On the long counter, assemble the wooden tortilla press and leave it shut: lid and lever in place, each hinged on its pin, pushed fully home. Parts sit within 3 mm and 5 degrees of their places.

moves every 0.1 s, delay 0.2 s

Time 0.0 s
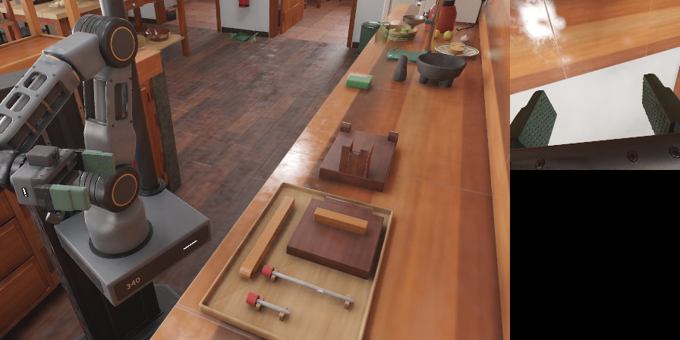C535 R435590376600507494506506600094e422556449

hold
B499500503
B496500510
B492500521
B489500532
B485499541
B482499550
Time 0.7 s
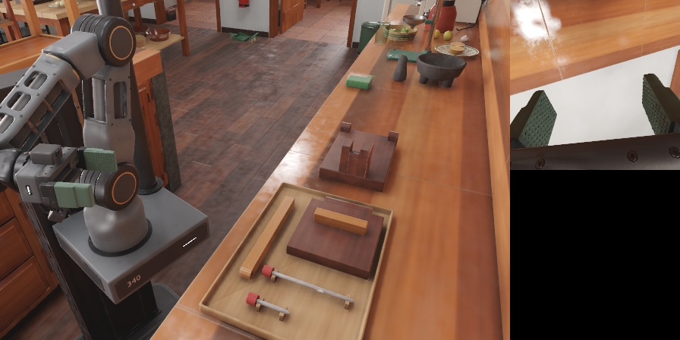C535 R436590379600507498502506600094e421556451

R500500501 B479499557
B476499564
B474498570
B472498576
B471498578
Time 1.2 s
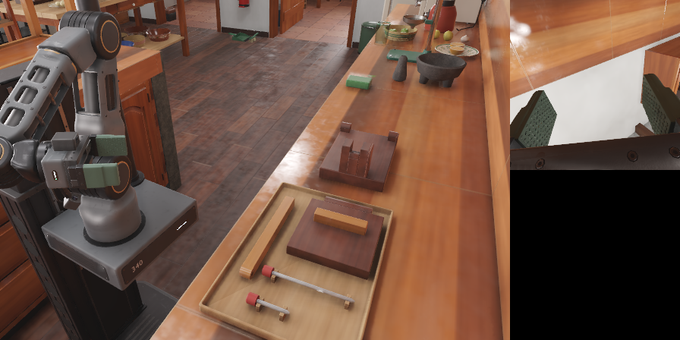C535 R439590392599507516484506599094e410556461

B470498580
B469498582
B469497582
B470498580
B472498576
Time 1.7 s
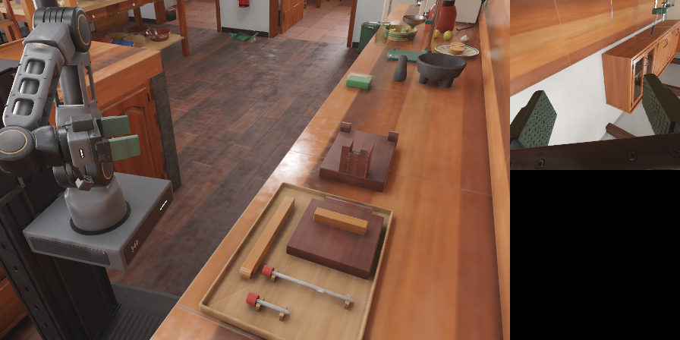C535 R438590414590507544456506590094e391556472

B473498571
B475498568
B477498561
B480498553
B483499544
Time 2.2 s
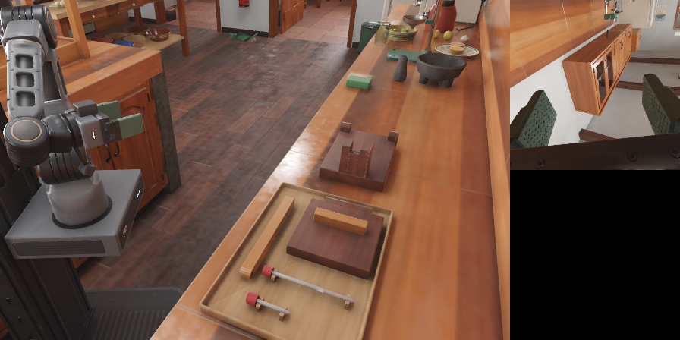C535 R430590436573507568431506572094e370556477

B487499534
B491499525
B494499516
R500500499 B498499508
B507499509
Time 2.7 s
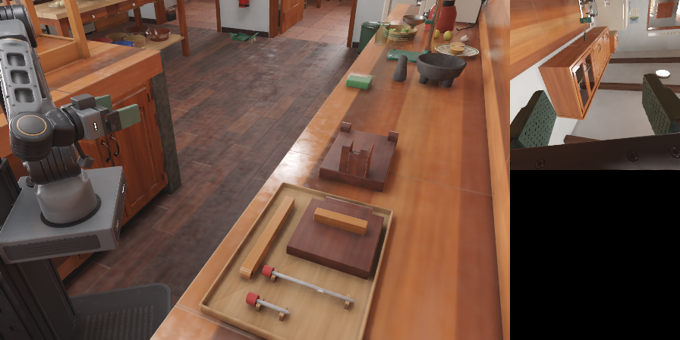C535 R425590445563507578422506562094e359556477

B519500520
R503500501 B531500537
B542501552
R501500501 B552503561
B559504570
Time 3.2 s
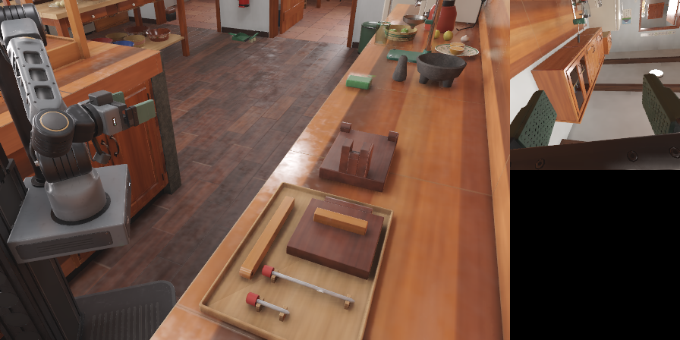C535 R434590451557507582418506557094e364556478

B564504573
R500500501 B566505574
B566505574
B563505570
B558504563
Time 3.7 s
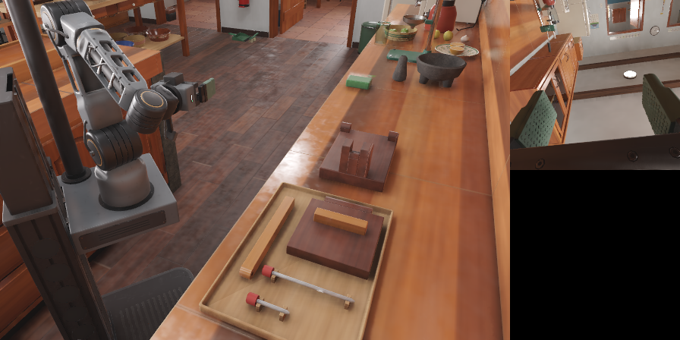C535 R464590481535507593406506535094e387556489

B550504555
B541503543
B530502530
B518501515
R499500498
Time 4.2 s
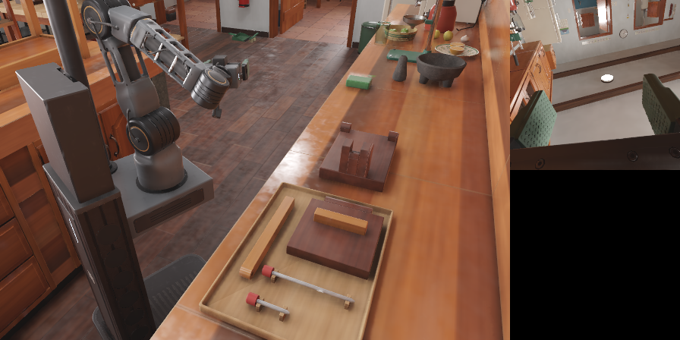C535 R481590511515507599401506514094e406556504

hold
hold
hold
R504504497497500499500
R508510493492501497460
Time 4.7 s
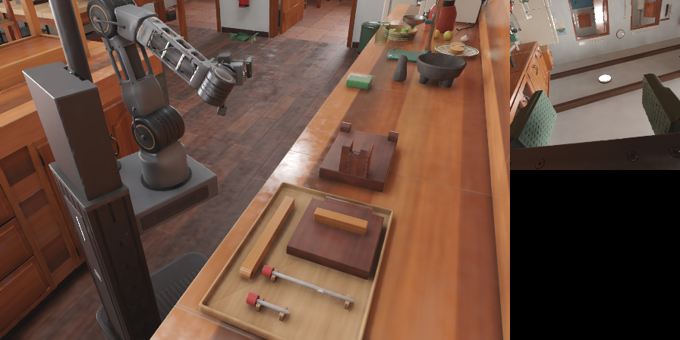C535 R483590514513507599401506513094e409556507

R515519487486501494460
R520526481480501491460
R525533472473500488500
R528538464468499486461
R528538459467496485500
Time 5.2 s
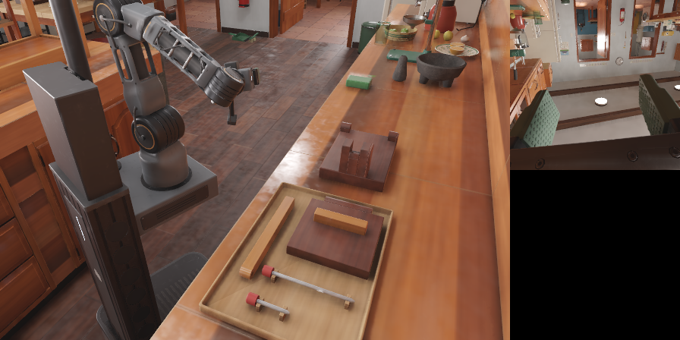C535 R490599507517528594403520511082e414554504

R527536455467494486500
R524533452467492486500
R523529450466490487500
R522525447466487487500
R522522445467485488500
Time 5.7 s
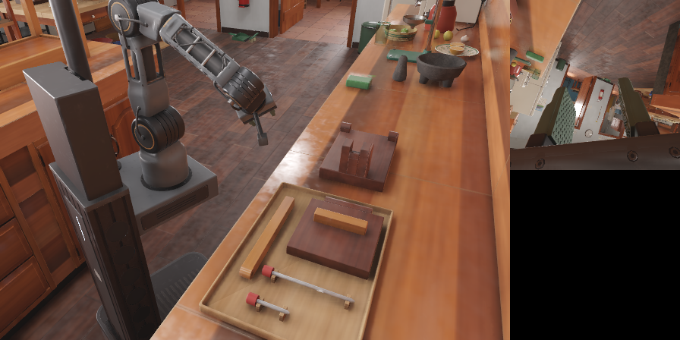C535 R504618484522572566412544481048e426552496

R522519443467483490500
R523515442466481491500
R523510442466480491500
R523505443467479492500
R521502449470481494500
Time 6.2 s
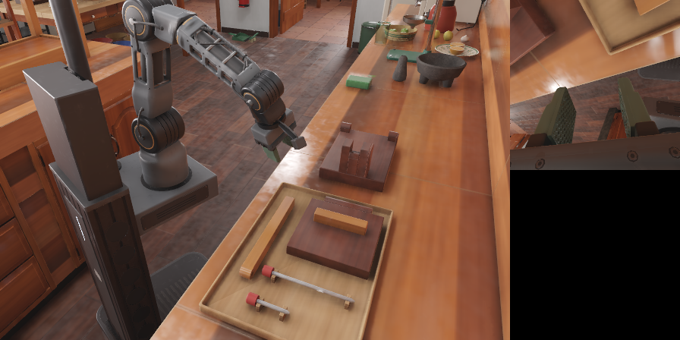C535 R516629454525594522435534432048e436553489

R518500458475483496500
R513499471482488497500
R508498482489493498500
R504499492494497499500
R501500497498499500500
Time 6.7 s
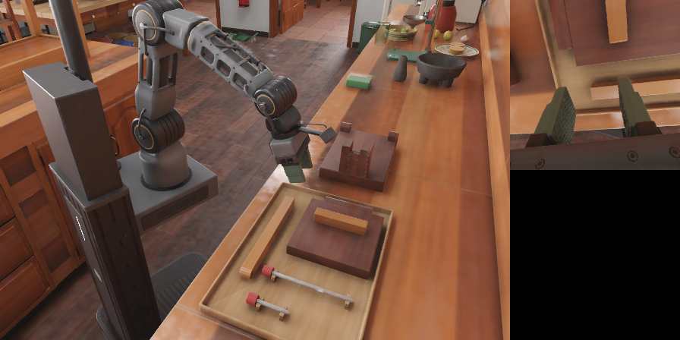C535 R525630432532594489461503408048e443554484

R500500500
hold
R501500500
R504502497
R508505493500501500500
R515510487500502500500
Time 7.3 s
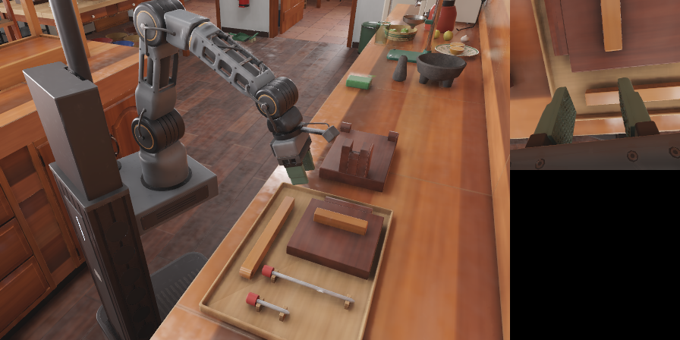C535 R526630431533594487463500407048e444554484

R522513481500502500500
R526516478500502500500
R527517477500503500500
R526517478500503500500
R525517479500502500500
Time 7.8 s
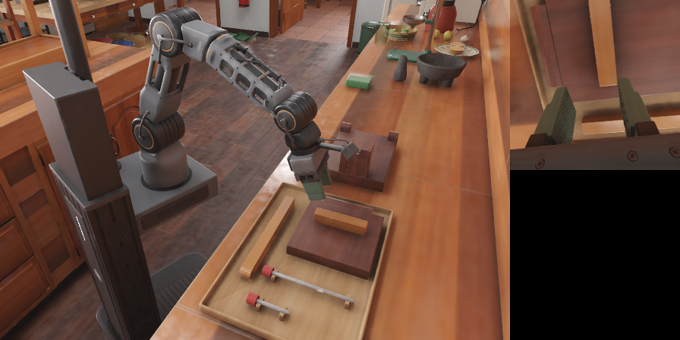C535 R537636422532594486460500408048e454559477

R519517484500501500500
R513517490500501500500
R507516495
R504515498
R502512499
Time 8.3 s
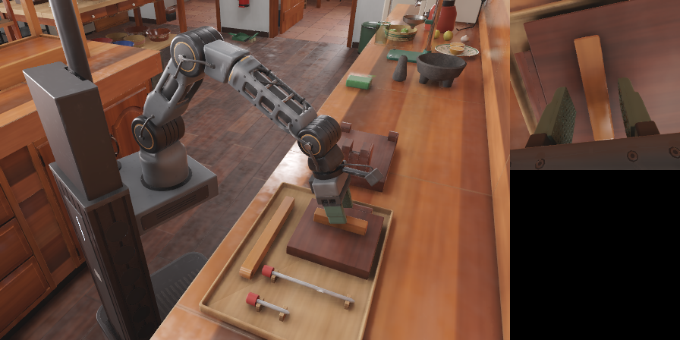C535 R546645414531594486457500410048e466567468

R501507500
R500503500
R500501500
R500500500500500500460
R500500500500500500460
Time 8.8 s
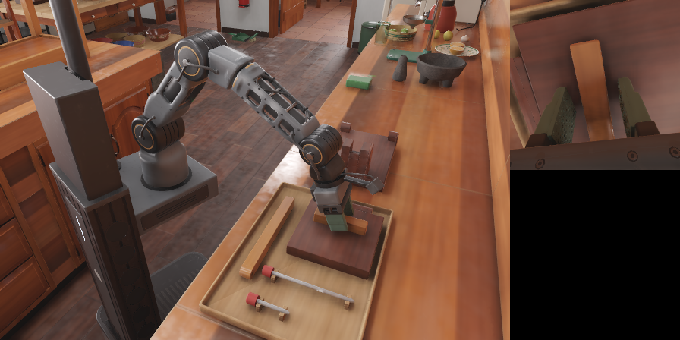C535 R548650413531594485457500410048e468569467

R500500500500500500460
hold
R500500500500500500460
R500500500500500500466
hold
hold
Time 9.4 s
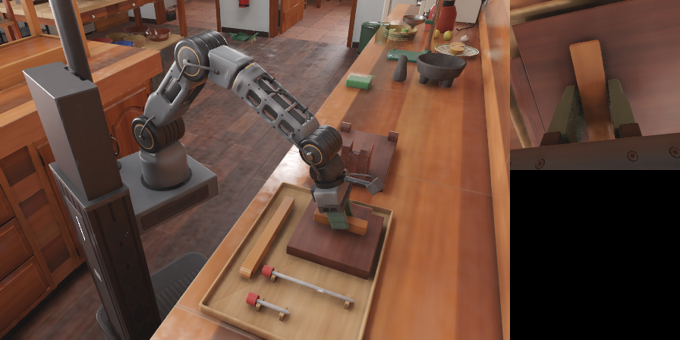C535 R548650413531594485457500410025e468569467

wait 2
R500494500
R500488501
R501475504
R502465508
R505456516
R507453523
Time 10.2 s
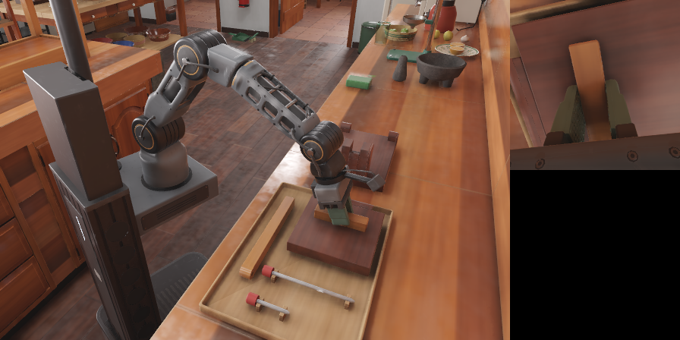C535 R548646414531594486457501410025e467568468

R509452528
R510455530
R512461532
R514469536
R517481542
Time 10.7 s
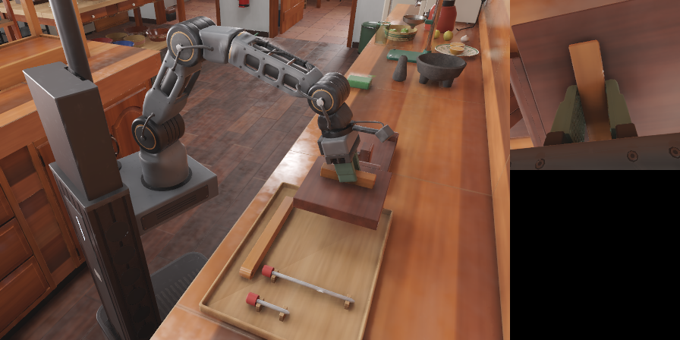C535 R552624426530594485457500410025e463563475

R519491546499500499500
R521496548
R521497549
R521497549500499499500
R522498549
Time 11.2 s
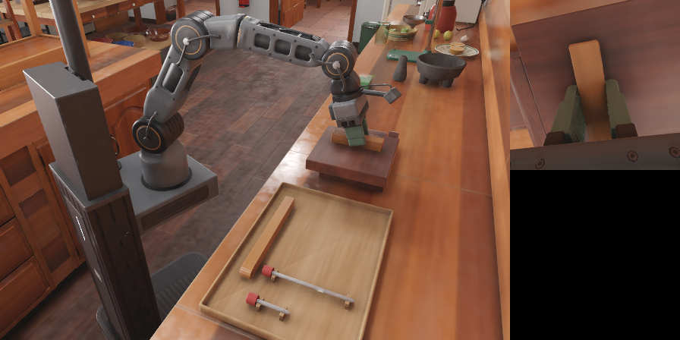C535 R561615448531594484456499410025e464562483

R522497549499500499500
R521498549499500499500
R521497549
R521497548
R521499547499499499500
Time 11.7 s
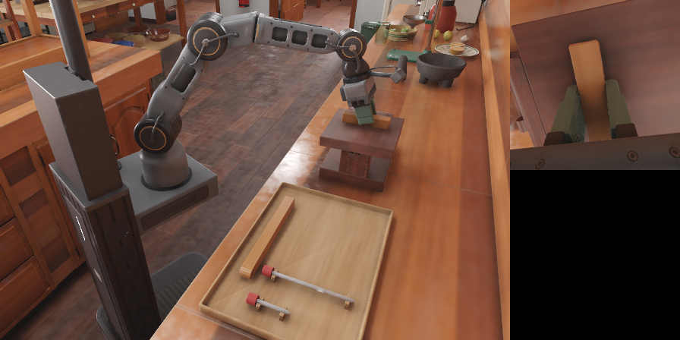C535 R573615475532593483456499410025e472565491

R518503543
R512511531
R507521517
R501530504
R497532498
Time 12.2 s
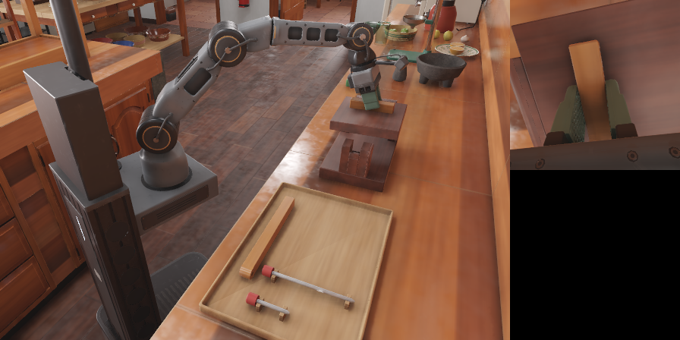C535 R583618498533593483457499410025e481572500

R495525496
R497515497
R498506499
hold
hold
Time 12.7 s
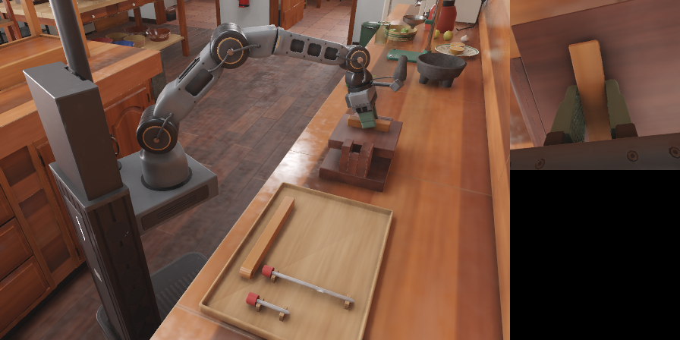C535 R583633498534593483457499410025e482573500

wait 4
R499497500
hold
hold
R496498499500501499500
R494499498
R495499498
R497500498
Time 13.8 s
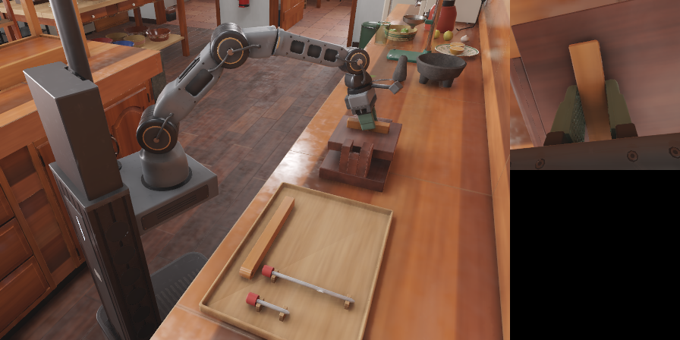C535 R583634498534592483456499410025e481573500

R498501499
R498500499
R498500500
R498501500
R498502500
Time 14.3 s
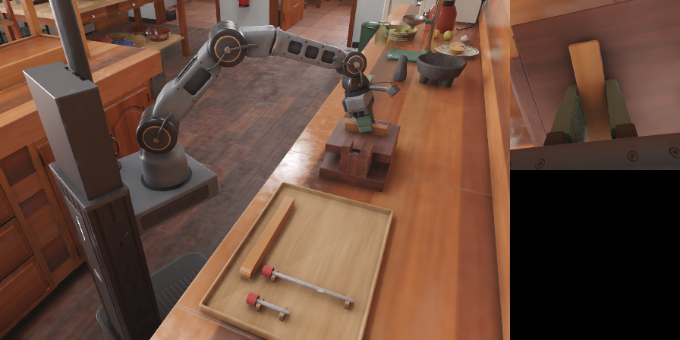C535 R581635497534592483456499410025e480572499

R499504500500500501500
R500507500501500502500
R500509500501500502500
R500507499500500502500
R499505499
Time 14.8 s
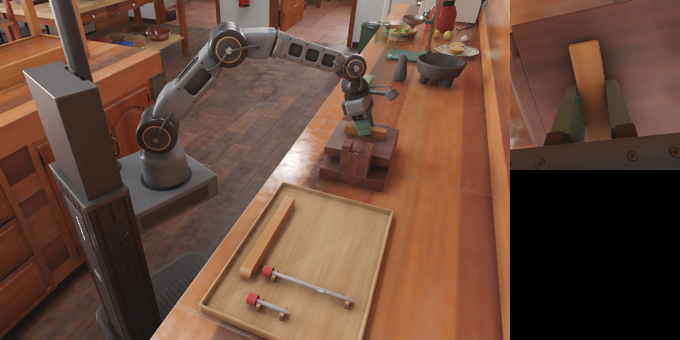C535 R581638497533593484456500410025e481573499

R499503500
R499501500500500500500
hold
hold
hold
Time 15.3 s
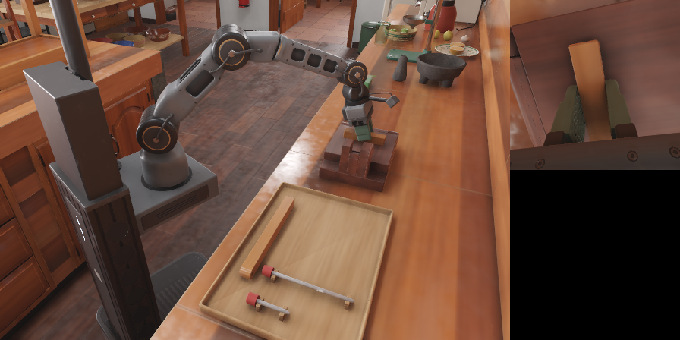C535 R581642497531594484456499410025e483574499

R499500500500500500519
hold
hold
hold
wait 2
R500500500
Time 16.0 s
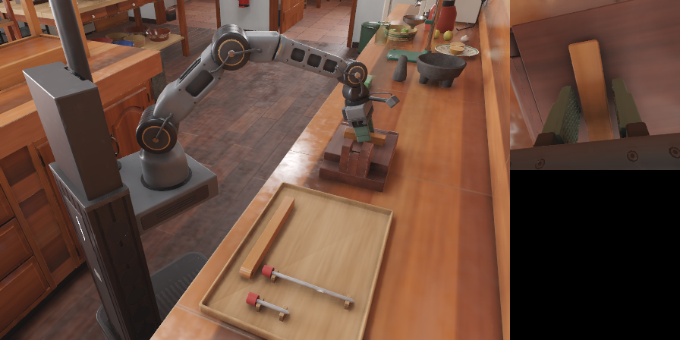C535 R581642497531594484456499410042e483574499

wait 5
R500501500
hold
hold
hold
R500493500
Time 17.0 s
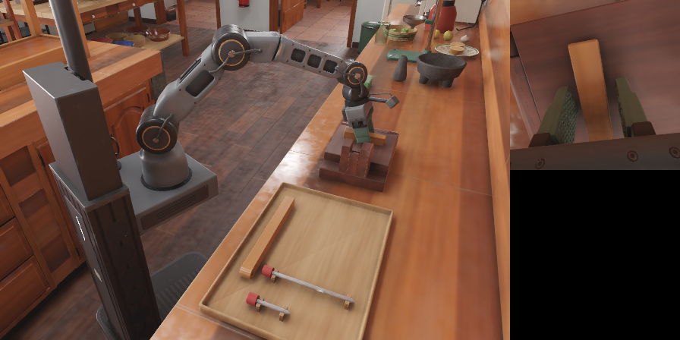C535 R581642497531594484456499410044e483574499

R500486499
R497477496500502500500
R493473492500505500500
R486472484500509499500
R478475476500513500500
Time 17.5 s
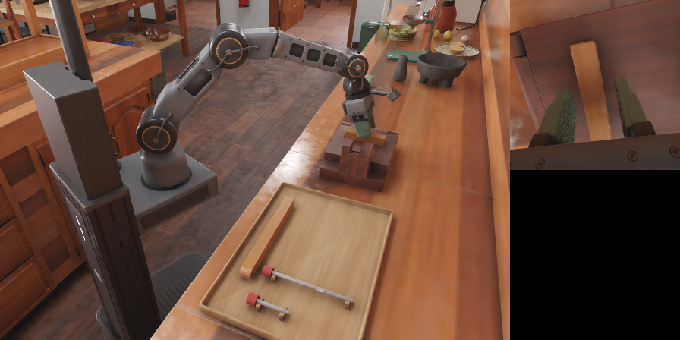C535 R580635496531594484454499411044e482573499

R473479470500516500500
R471484467500518500500
R470490467500518501500
R470495467500518501500
R470498467500519500500
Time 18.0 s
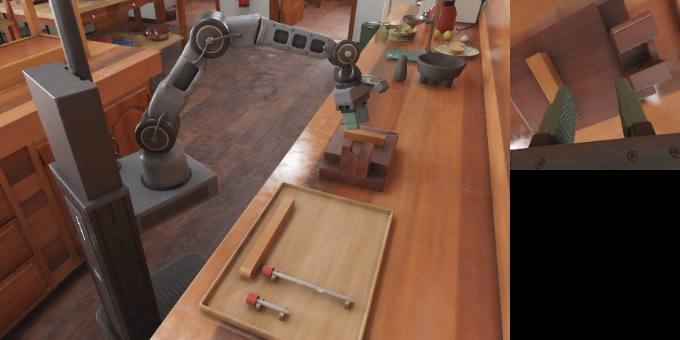C535 R567624481526594476432500427044e471565495

R469500466500519500500
R469501466500518501500
R470504467500519501500
R470507467500519501500
R469510467500519500500
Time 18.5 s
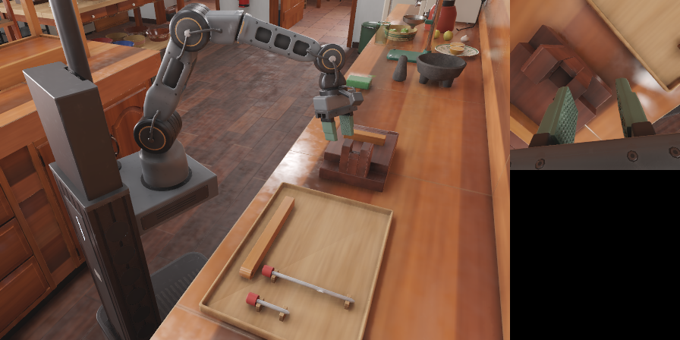C535 R551624463516594469412500453044e461559491

R469512467500519500500
R469512467500518500500
R470512467500518501500
R469512467500519501500
R469512467500519501500
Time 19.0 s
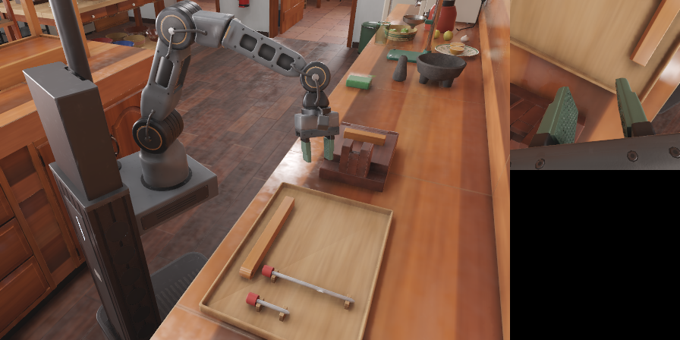C535 R535629445505594466401500486044e455557487

R469512467500519500500
R470512468500518500500
R470513468500518501500
R471512469500518501500
R473511471500517500500
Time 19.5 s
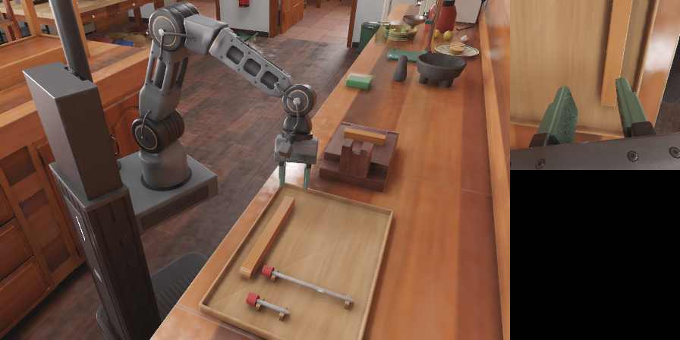C535 R519636428492594467402499521044e453557483

R479508478499513500500
R486505486499508500500
R494502494500504500500
R498500498
hold
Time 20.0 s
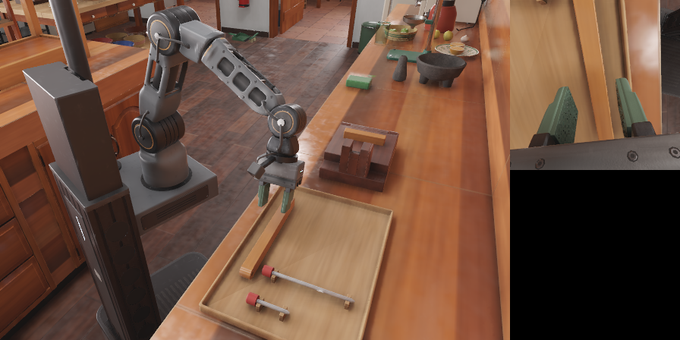C535 R508640416485594469410499543044e452558477

hold
R498503495
R495508489
R491514479
R488519474
R489521475
